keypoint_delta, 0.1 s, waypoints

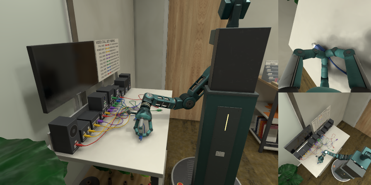R 6 527 718, -13 80 -59, 19 60 78, 0, tips 0 -6 134, 8 5 140, -8 5 140. Base. Camera 535, 0 35 94, 100 1 0

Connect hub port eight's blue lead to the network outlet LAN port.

R500500499495487483505515519t500487503i509506496m490505496 B500500500
